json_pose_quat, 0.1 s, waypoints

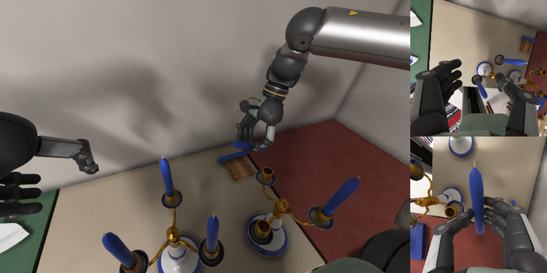R 444 -286 259, -11 31 -94, 98 20 -4, 14, tips 0 -16 144, 23 16 146, 0 16 146, -23 14 146. L 351 120 402, 32 -13 -94, 9 -98 17, 64, tips 0 42 145, 23 -40 147, 0 -40 147, -23 -40 147. Base. Camera 133 -29 620, 71 -25 -66, -34 -94 0
{"right": {"position": [0.444, -0.286, 0.259], "rotation": [0.141, -0.625, -0.763, -0.088], "gripper": 0.014, "thumb": [0.000, -0.016, 0.144], "index": [0.023, 0.016, 0.146], "middle": [0.000, 0.016, 0.146], "ring": [-0.023, 0.014, 0.146]}, "left": {"position": [0.351, 0.120, 0.402], "rotation": [0.075, 0.983, 0.060, 0.157], "gripper": 0.064, "thumb": [0.000, 0.042, 0.145], "index": [0.023, -0.040, 0.147], "middle": [0.000, -0.040, 0.147], "ring": [-0.023, -0.040, 0.147]}, "base": [0.000, 0.000, 0.000]}

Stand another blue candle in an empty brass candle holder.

{"right": {"position": [0.386, -0.265, 0.298], "rotation": [0.229, -0.590, -0.765, -0.122], "gripper": 0.000, "thumb": [0.000, 0.011, 0.130], "index": [0.023, 0.000, 0.140], "middle": [0.000, 0.000, 0.140], "ring": [-0.023, -0.002, 0.140]}, "left": {"position": [0.352, 0.120, 0.401], "rotation": [0.076, 0.984, 0.053, 0.154], "middle": [0.000, -0.041, 0.147], "ring": [-0.023, -0.039, 0.147]}}
